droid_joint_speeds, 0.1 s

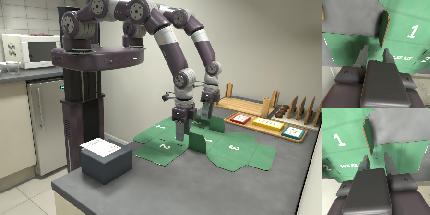R joints -5 64 18 66 12 31 -5, 543 -123 60, 1 11 -99, 0 -99 -11, 45. L joints -4 61 25 60 12 33 -5, 540 126 60, 0 -11 -99, 0 -99 11, 45. Torso joints 866. Base. Camera 896 -900 443, -48 82 -31, 85 52 5

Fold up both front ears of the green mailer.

[0.06, -0.50, 0.48, 0.73, 0.10, -0.67, -0.20, 0.52, 0.11, -0.61, 0.58, 0.75, 0.32, -0.68, -0.47, 0.52, 0.000, 0.000, 0.000, 0.00]
